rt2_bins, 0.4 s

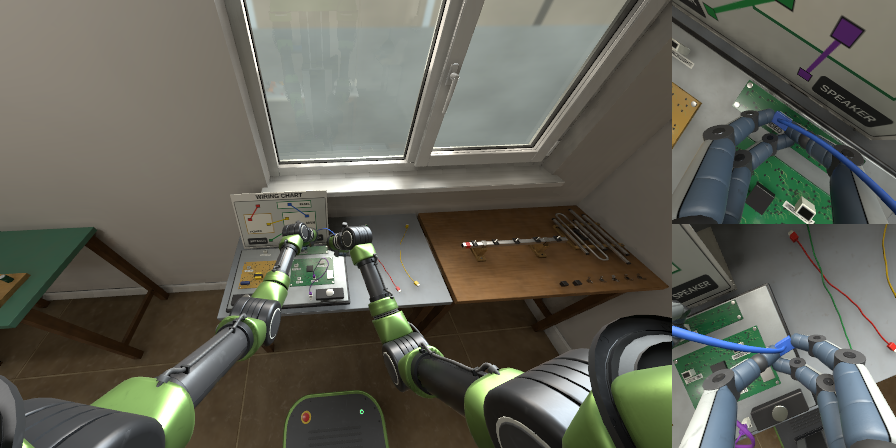R 638 -70 909, 33 -15 -93, -31 -95 5, 0, tips 0 -12 144, 12 15 146, -12 -7 140. L 740 99 823, 27 26 -93, 49 -87 -9, 0, tips 0 9 142, 12 -18 148, -12 6 141. Base. Camera 114 -6 1668, 67 -5 -74, -7 -100 0

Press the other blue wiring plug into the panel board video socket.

0 128 128 128 128 128 128 255 128 128 128 128 128 128 128 128 128 125 125 127 128 128 128 255 128 128 128 128 128 128 128 128 128 128 128 128
